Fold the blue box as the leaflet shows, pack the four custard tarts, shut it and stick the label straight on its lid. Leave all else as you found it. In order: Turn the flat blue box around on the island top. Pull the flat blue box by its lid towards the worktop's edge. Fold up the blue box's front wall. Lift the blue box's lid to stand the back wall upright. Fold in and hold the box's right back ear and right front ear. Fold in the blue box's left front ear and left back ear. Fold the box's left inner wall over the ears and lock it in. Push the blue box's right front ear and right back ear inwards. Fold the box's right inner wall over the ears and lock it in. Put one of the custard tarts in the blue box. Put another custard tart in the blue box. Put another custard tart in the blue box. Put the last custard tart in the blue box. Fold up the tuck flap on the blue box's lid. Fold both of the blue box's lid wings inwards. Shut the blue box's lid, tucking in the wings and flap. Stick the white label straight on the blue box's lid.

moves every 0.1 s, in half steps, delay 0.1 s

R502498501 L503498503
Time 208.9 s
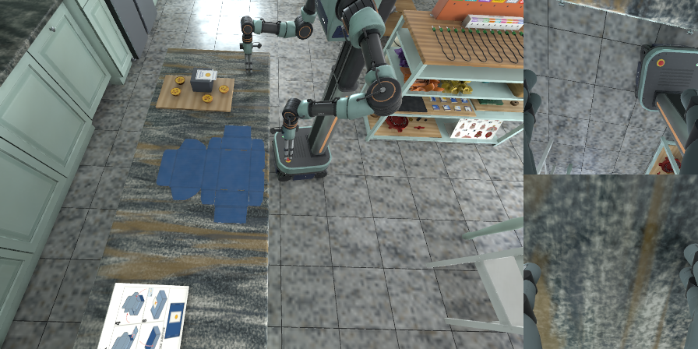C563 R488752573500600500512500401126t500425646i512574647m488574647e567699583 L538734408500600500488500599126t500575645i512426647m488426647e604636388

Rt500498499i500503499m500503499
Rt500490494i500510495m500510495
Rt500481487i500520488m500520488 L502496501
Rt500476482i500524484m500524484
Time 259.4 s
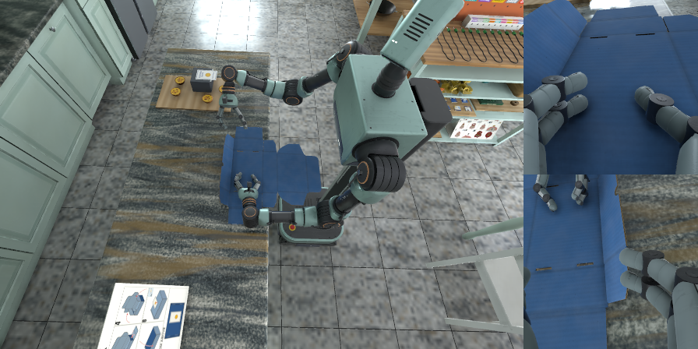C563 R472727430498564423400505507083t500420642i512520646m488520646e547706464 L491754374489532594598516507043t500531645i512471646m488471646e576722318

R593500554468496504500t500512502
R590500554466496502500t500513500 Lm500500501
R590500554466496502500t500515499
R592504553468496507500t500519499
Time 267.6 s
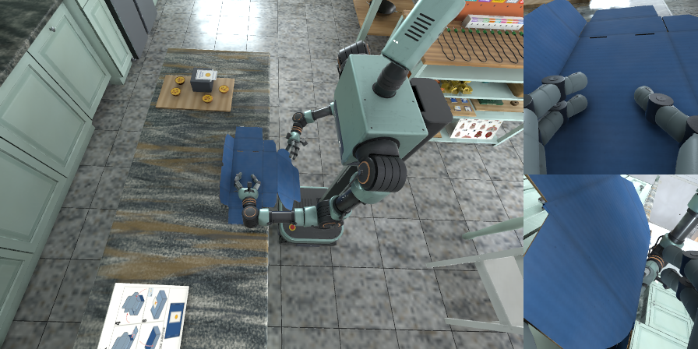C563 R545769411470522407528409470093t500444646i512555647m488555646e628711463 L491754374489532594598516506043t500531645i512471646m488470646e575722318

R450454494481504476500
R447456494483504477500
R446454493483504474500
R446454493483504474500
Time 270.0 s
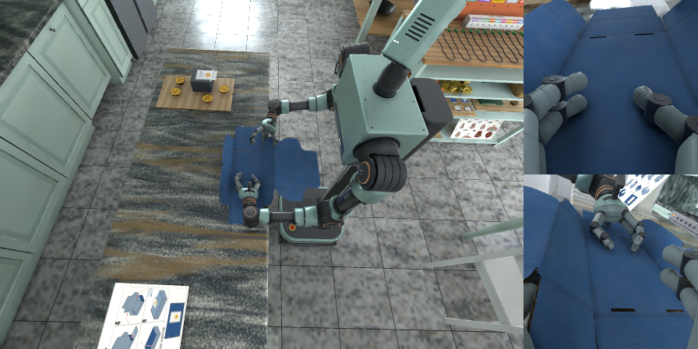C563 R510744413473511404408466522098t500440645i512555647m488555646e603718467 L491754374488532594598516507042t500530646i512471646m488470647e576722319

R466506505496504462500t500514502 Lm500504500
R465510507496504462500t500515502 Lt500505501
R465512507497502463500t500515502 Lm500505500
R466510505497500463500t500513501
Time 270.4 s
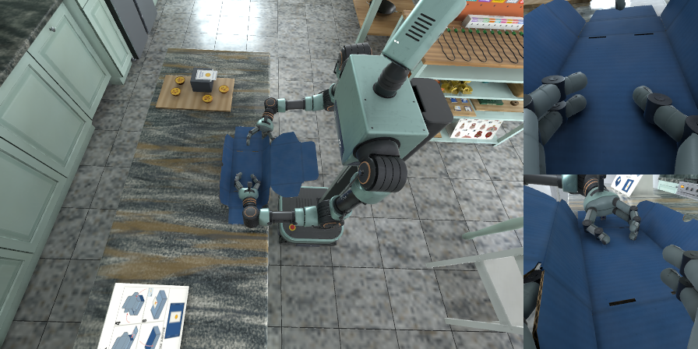C563 R506745414475516405403494525094t500444646i512555647m488555646e598719467 L491754374488532594598516507042t500529646i512471646m488469647e576722319

R468508504497500463500
R466508502497498463500t500511500 Lm500505500
R472512502498498469500 Lt500505500
R483516501499498483500t500508500
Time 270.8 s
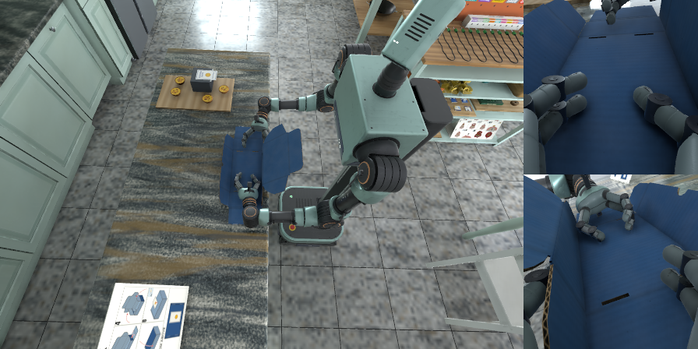C563 R500747414481519404405520523090t500448646i512555647m488555646e590720466 L491754374488532594598516507042t500530646i512471646m488470647e576722319

R492518503 Lm500505500
R495520503t500505500
R494516500
Rt500504500
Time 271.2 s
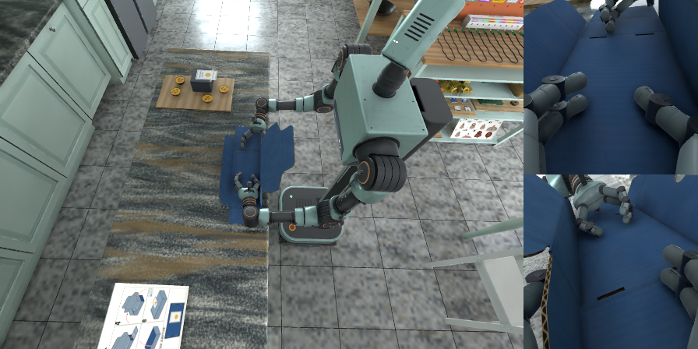C563 R500750415482519404406525522089t500448646i512555647m488555646e586720465 L491754374488532594598516507043t500531645i512471646m488470646e576722319

Rt500504500
Rt500503500
Rt500503500 Lt500504501
R494508500t500503500
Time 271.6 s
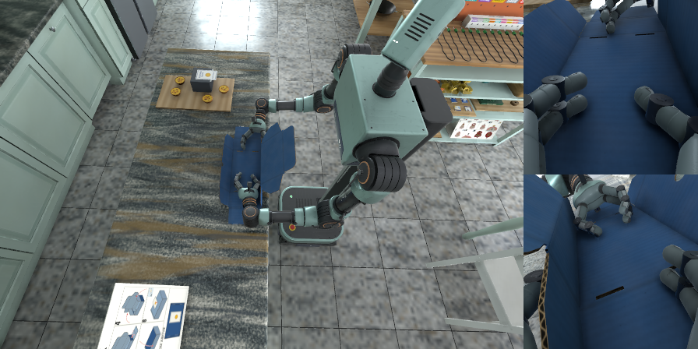C563 R500750415482519404406525522091t500447646i512555647m488554646e586720465 L491754374488532594598516507043t500531645i512471646m488470646e576722319

R496514499t500503500 Lm500505501
R496518499
R496520499
R496520499t500504501 Lt500504501
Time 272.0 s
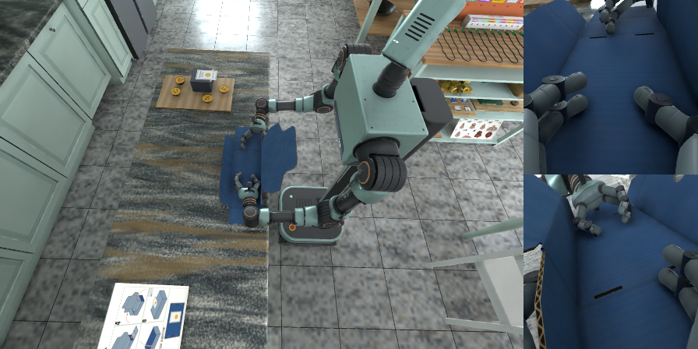C563 R499750415482519404405523523092t500445645i512555647m488553646e586720464 L491754374488532594598516507042t500530645i512471646m488470647e576722319

Rm500503501
hold
Lm500506499
Rm500505500
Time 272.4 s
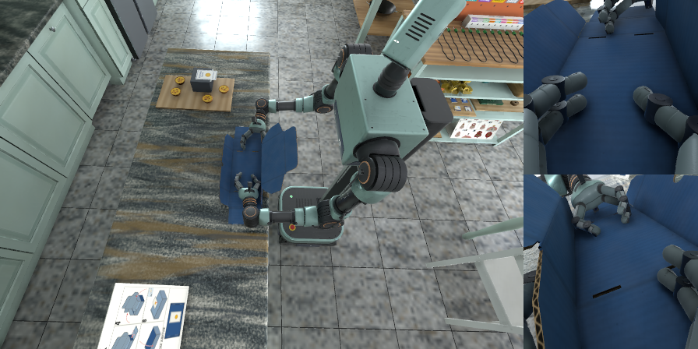C563 R499750415481519404405522523093t500443645i512555647m488552647e586720464 L491754374488532594598517507042t500530645i512471646m488470647e576722319

R497520497 L503530497t500505501
R497522497t500506501m500506500 L504518501494504495500
R497524497 L506506505494508495500m500507499
R498524499 L508490507495510496500t500506501
R500524497m500508499 L504478498498510496500
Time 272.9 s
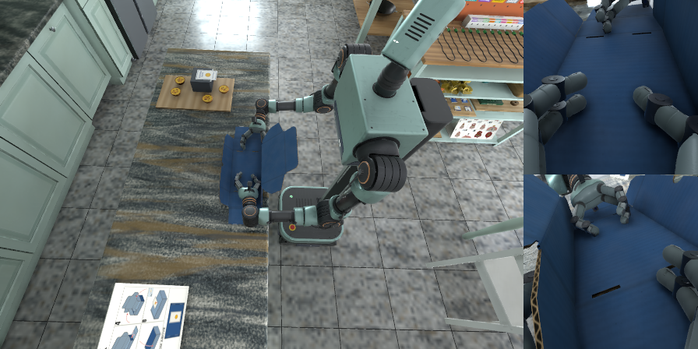C563 R499750415481519404405521523093t500443645i512555647m488551647e586720465 L492754374491534594599516504043t500531646i512471646m488469647e575722319

Rt500508501m500510499 L501478459501508493500t500501500m500501499
Rm500511499 L499490415502504491500t500499500m500496500
Rt500509501 L498500392504500490500
Rt500510500m500512498 L497502387504500490500t500499500m500496501
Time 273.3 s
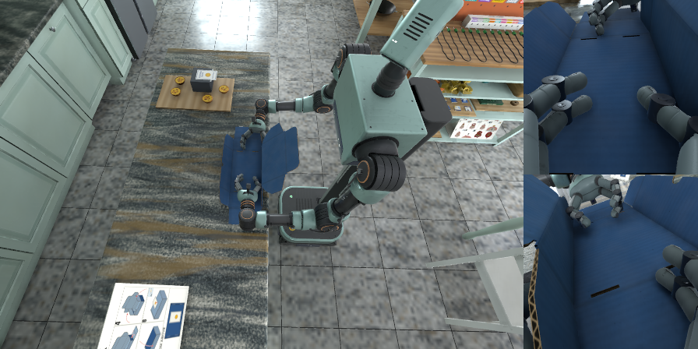C563 R499750415481518404405521523094t500442646i512555647m488551647e586720464 L493750367497534594599512499043t500533646i512471646m488474646e573721312

Rt500510500m500512498 L496502391504500490500t500499499
Rt500510500m500513498 L499502394504500490500t500498499
L511502401502500491500
Rm500514499 L528502416502500491500t500499500
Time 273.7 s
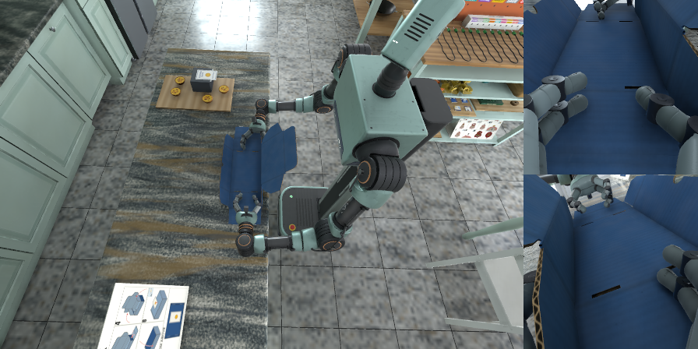C563 R499750415481518404405521523091t500445645i512555647m488552646e586720464 L493750343500532595600504499043t500532646i512471646m488471647e570716296

L553502451
L570502489
Rm500515499 L559502527
Rt500507501m500516498 L528500550
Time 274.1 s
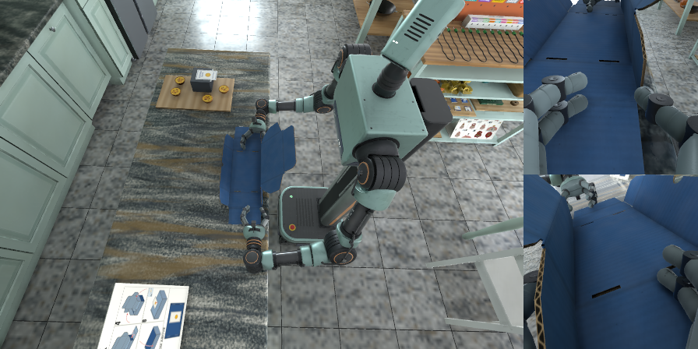C563 R499750415481519404405521523091t500445645i512555647m488552647e586720465 L504750331501531595600501499043t500531645i512471646m488471647e580713285

L496500557
Rt500506501 L475502550
Rm500516498 L460502531
Rt500506501 L452502516
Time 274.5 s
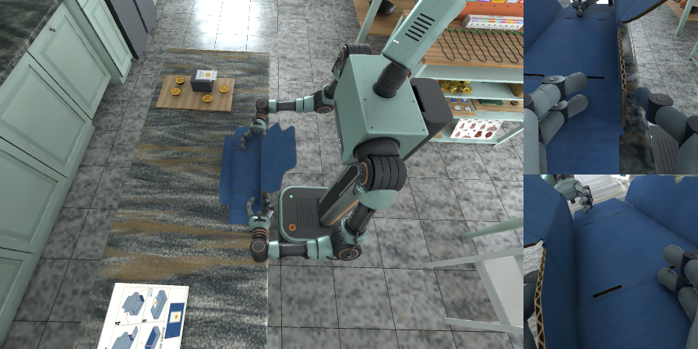C563 R499750415481518404405521523091t500446646i512555647m488553647e586720464 L506750342501531595600501499043t500531645i512471646m488471647e583716291

Rt500505501 L450502515
Rm500517497 L452502525
L466502539
Rm500518497 L480502554t500497500
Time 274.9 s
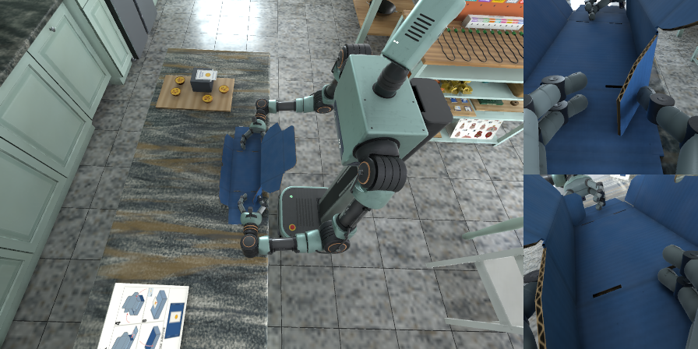C563 R499750415481519404405521523091t500446646i512555647m488553647e586720465 L498750346501531595600500499045t500533646i512471646m488471647e574717296

Rt500505500 L489504562
L492502564
L492502562
Rm500518497 L493502554
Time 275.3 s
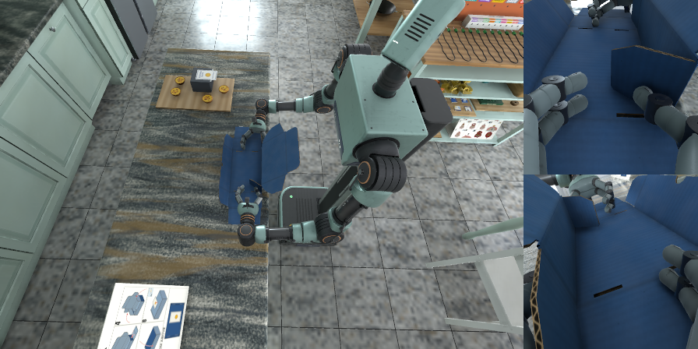C563 R499750415481518403405520522093t500444646i512555647m488554647e586720464 L495750357501531595600501499041t500529645i512471646m488471647e572720305

L494502534
L496502507
L495502472t500502500
Rt500507501 L494502442
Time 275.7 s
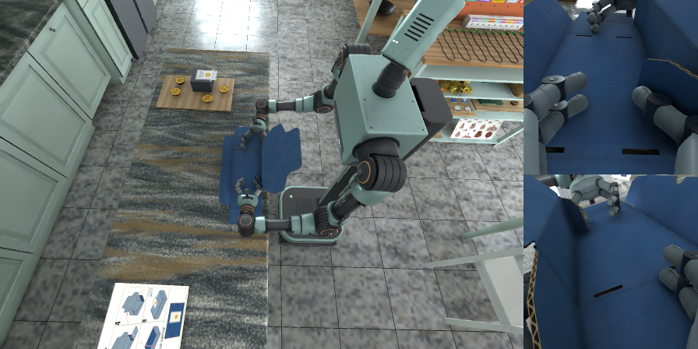C563 R499750415481518403405520522094t500443645i512555647m488554647e586720464 L494750365501531595600501499041t500529645i512471646m488471647e572721311

L492502427
Rt500508501 L489500424t500502500
Rm500518496 L479492426t500501500
Rt500507500 L467480424
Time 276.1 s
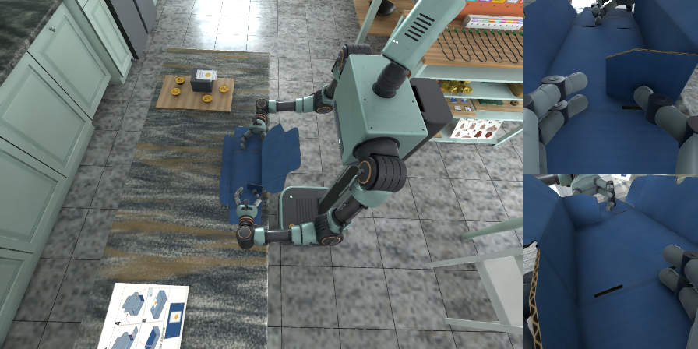C563 R499750415481518403405520522093t500444646i512555647m488554647e586720464 L494750351501531595600501499043t500531645i512471646m488471647e570718301

L453468425
L451464431
Rm500518497 L466476457
hold
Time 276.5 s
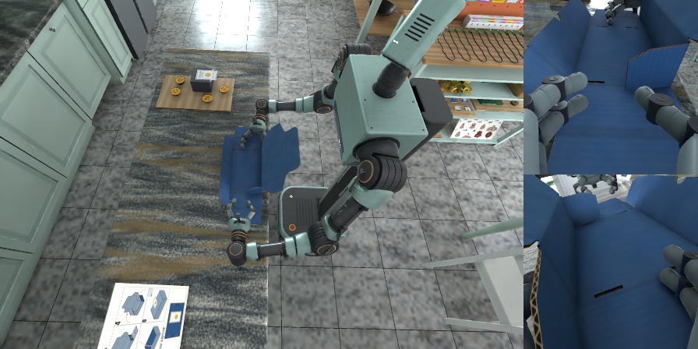C563 R499750414481518403405520522092t500445645i512555647m488554646e586720464 L486744336501531595600501499043t500531645i512471646m488471647e562712292

L496502502
hold
Rt500506501
hold
L494502500
Rm500519497 L492504501
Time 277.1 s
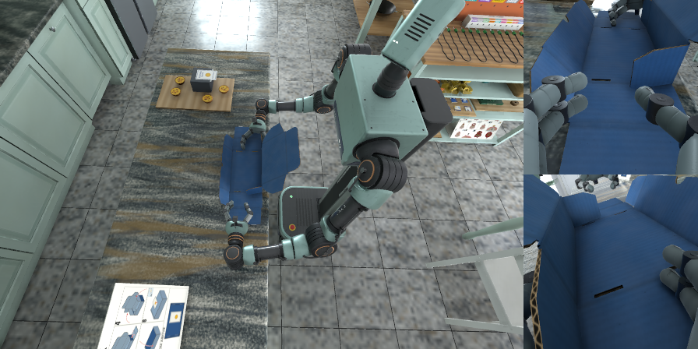C563 R499750414481518403405520522093t500445645i512555647m488554646e586720464 L484743334501531595600501499043t500531645i512471646m488471647e560711292

L489506501
hold
hold
hold
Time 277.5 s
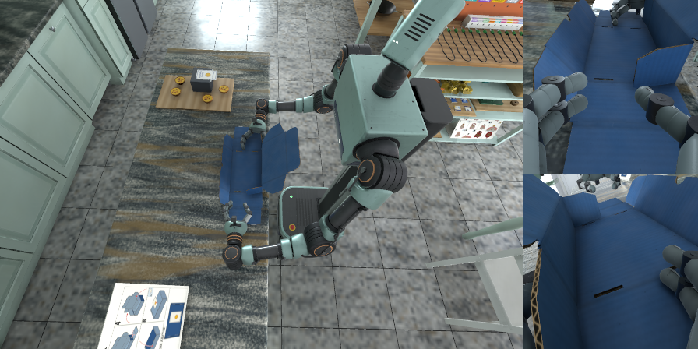C563 R499750415481518403405520522093t500445645i512555647m488554647e586720464 L483743334501531595600501499043t500531645i512471646m488471647e559711292

L486500498505490488500t500504500i500495500m500495500
L476500498510480479500t500512500i500487500m500487500
L469500497514474478500t500520500i500479500m500479500
L470500498514474478500t500524500i500474500m500474500
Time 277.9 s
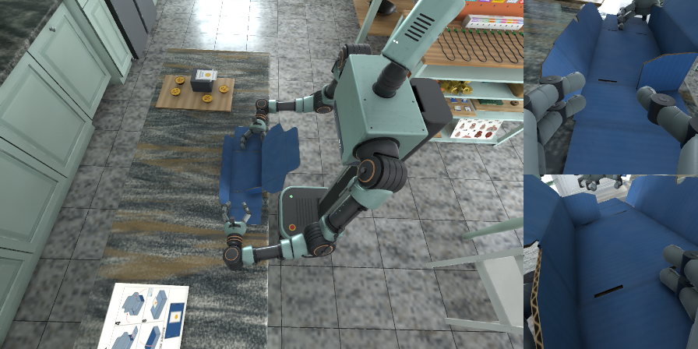C563 R499750415481518403405520522092t500445646i512555647m488554647e586720464 L481743334496528596600493506051t500535645i512467646m488467647e559711292

Rt500505501 L470500498512474476500t500526500i500474500m500472499
L472500499512474476500t500526500i500475500m500478500
L470500504512476476500t500518500m500487500
L471500512512476476500i500490500m500490500
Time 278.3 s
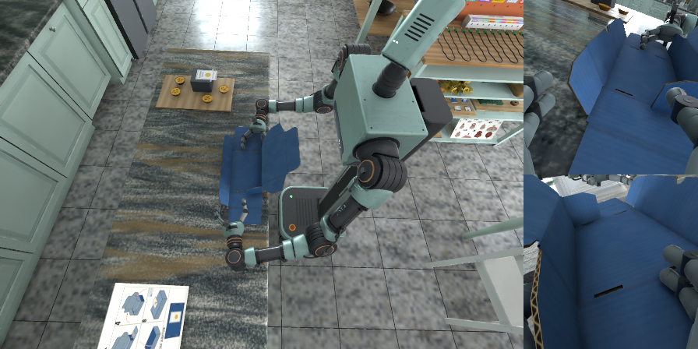C563 R499750415481518403405520522093t500445646i512555647m488554647e586720464 L475742333482520596594475523112t500565646i512436647m488436647e561712292

L477502536511484481500t500503499m500495499
Rt500505500 L486504559509494484500i500499500
L490506573505500488500
L496506575502506491500t500501500
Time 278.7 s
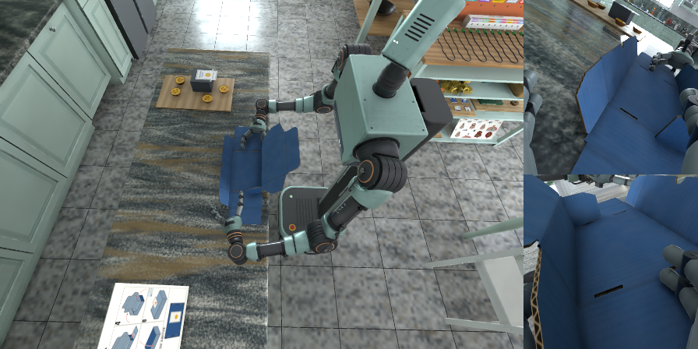C563 R499750415481518403405520522093t500445646i512555647m488554647e586720464 L471742340473516595586460531126t500574646i512426647m488427647e562714296

L504506569501510496500
Rm500520496 L512504560501512496500
L522502551500514497500
L528500540500518503500
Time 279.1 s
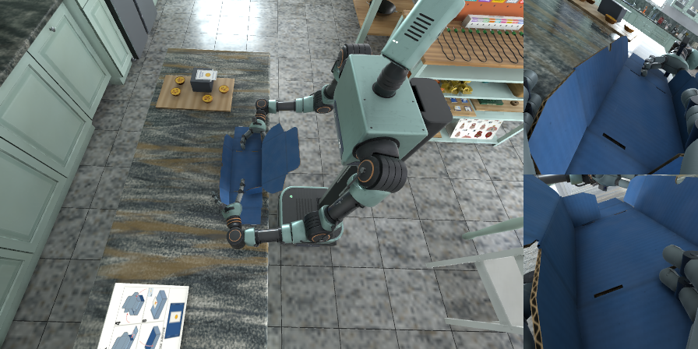C563 R499750415481518403405520522093t500444645i512555647m488554647e586720464 L473743355480515597586456525126t500575645i512426647m488426646e561716305

L527496524499522510500m500500501
L526492507497522519500
L524490497500518524500
L522490493505514525500m500501500
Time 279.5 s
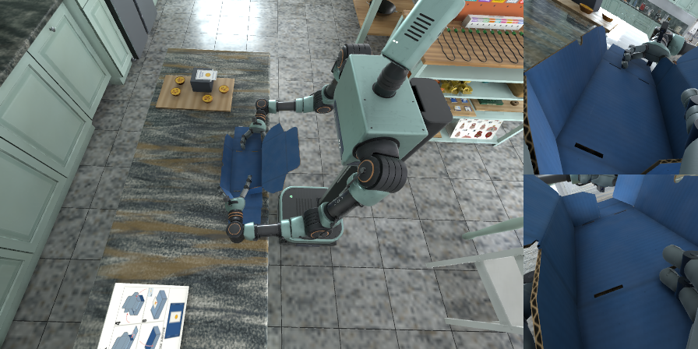C563 R499750415481518403405520522093t500444645i512555647m488554647e586720464 L480742360493516599592463513126t500575645i512426646m488425647e561717308

L521490491508512525500
L519490493508508525500
L519492493508508525500
Rm500521496 L517492493508506525500
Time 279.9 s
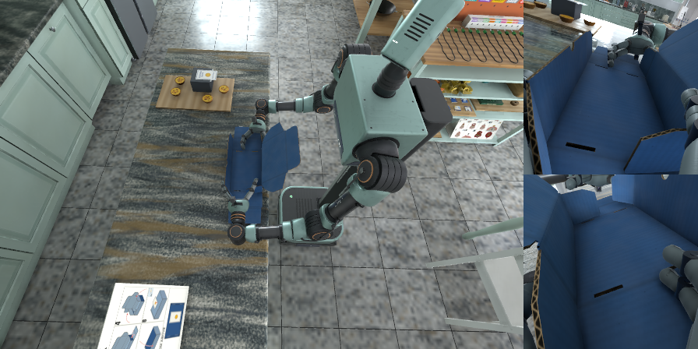C563 R499750415482518403405520522093t500444645i512555647m488554647e586720464 L485739359499511599598480503126t500575645i512425646m488425646e563717306

L510496495505504515500
hold
L497500500m500504502
hold
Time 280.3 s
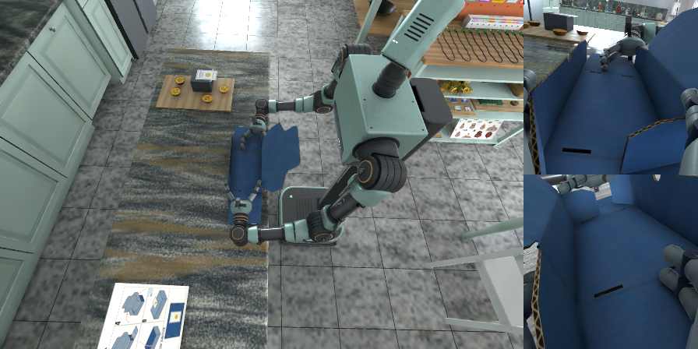C563 R499750415482518403405520522093t500445645i512555647m488554647e586720464 L488738358501507600600492499126t500575645i512426647m488423645e564717305

Lm500505502
L497504500
L497508500m500506502
L499510502
Rm500521495 L499512502m500505502
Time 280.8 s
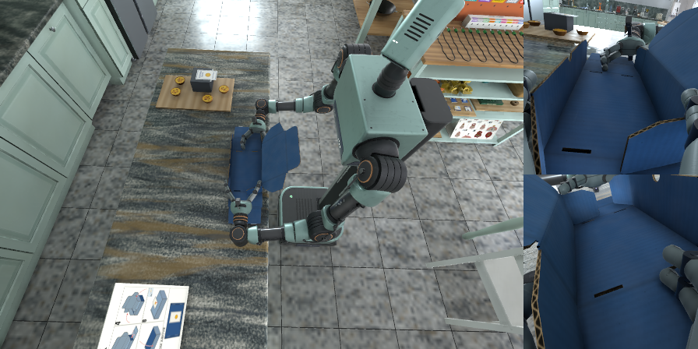C563 R499750415482518403405520522093t500445645i512555647m488554647e586720464 L488739357501507600600492500126t500575645i512426647m488425646e564717305

L499512502
L496510502m500505503
hold
L497506503
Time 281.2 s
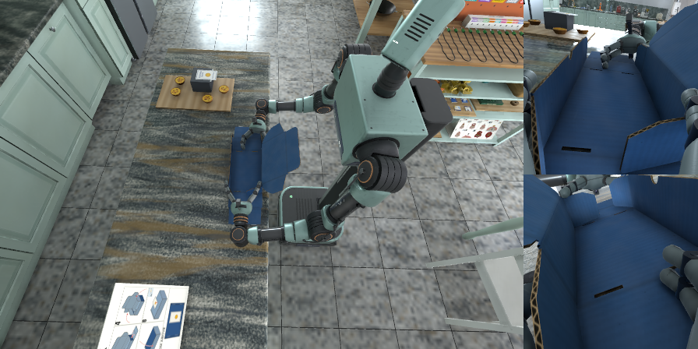C563 R499750414481518404405520522093t500445645i512555647m488554646e586720464 L488740357501507600600492500126t500576645i512426647m488425646e564717306

Lm500506502
Lt500499500
hold
L497510503
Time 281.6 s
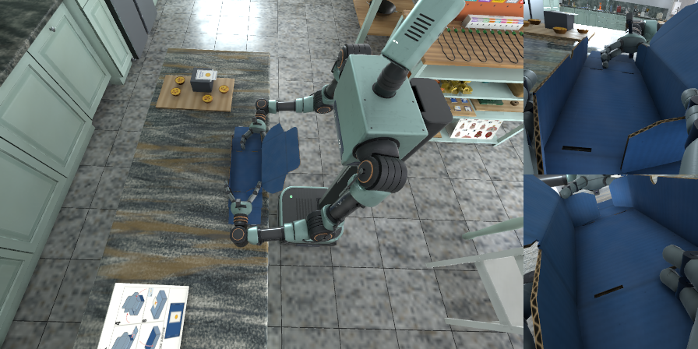C563 R499750414481518403405520522093t500445645i512555647m488554646e586720464 L488740357501507600600492500126t500575645i512426647m488427647e564717306

L497516503
Rt500504501m500521496 L499518502m500504501
hold
L499516502m500503501
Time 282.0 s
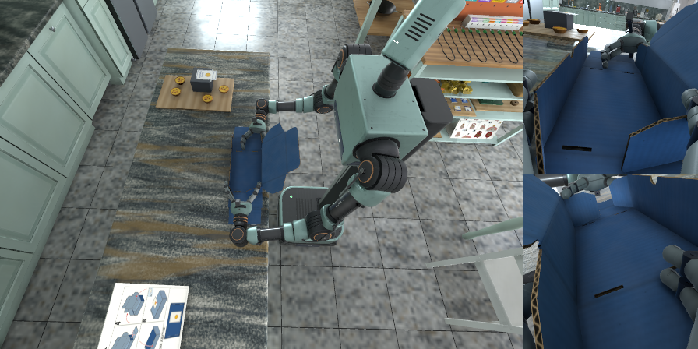C563 R499750414481518403405520522093t500445645i512555647m488555646e586720464 L488741357501506600600491499126t500576645i512426647m488427647e563717306

Lt500499501
Lm500502501
Lt500498501
Lm500502501
R499516502 L499518502t500497501m500502501
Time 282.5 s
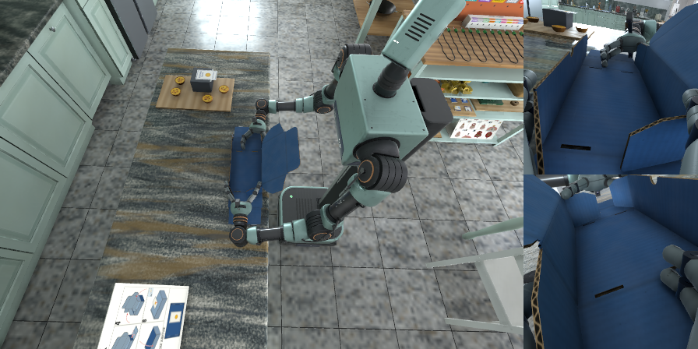C563 R499750414481518403405520522093t500445646i512555647m488555646e586720464 L488741357502507600600490499126t500576645i512426647m488427647e562717306

R505508504502500489500 L499520502
R506500508t500502500
R507496519502498491500m500511498 Lm500502501
R502496549t500503500i500497500m500495501 Lt500496502
